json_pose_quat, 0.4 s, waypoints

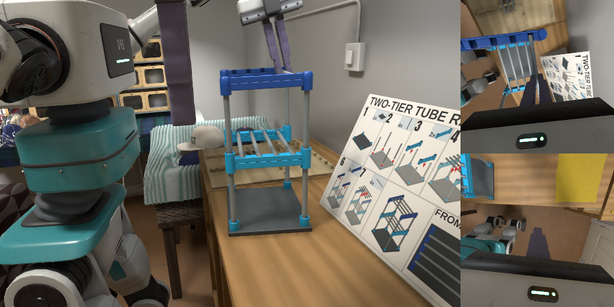R 299 -366 341, 0 -1 -100, 0 -100 1, 0. L 493 21 345, 21 -2 -98, 98 -3 21, 8. Base. Camera 333 -706 406, 4 95 -32, 100 -6 -6
{"right": {"position": [0.299, -0.366, 0.341], "rotation": [0.003, 1.000, 0.002, 0.000], "gripper": 0.000}, "left": {"position": [0.493, 0.021, 0.345], "rotation": [0.083, 0.715, 0.691, 0.068], "gripper": 0.008}, "base": [0.000, 0.000, 0.000]}

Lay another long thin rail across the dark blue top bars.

{"left": {"position": [0.493, 0.022, 0.344], "rotation": [0.074, 0.716, 0.691, 0.067], "gripper": 0.022}}
